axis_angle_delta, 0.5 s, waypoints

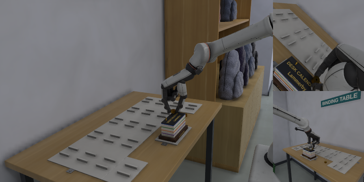R 538 -17 102, 0 1 -100, 98 19 0, 6, tips 20 47 177, 23 86 179, 9 63 100, -14 58 89, -30 57 80. Base. Camera 137 1026 542, 47 -83 -30, -88 -48 -5

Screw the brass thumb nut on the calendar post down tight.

position: 0.0 0.0 0.1; rotation: -0.37 -0.40 -0.84 0.7; gripper: 1.1; thumb: -1.0 -0.2 0.0; index: 1.1 0.1 0.0; middle: 0.0 0.0 -0.1; ring: 0.0 0.0 -0.2; little: 0.0 0.0 0.0
base: 0.0 0.0 0.0
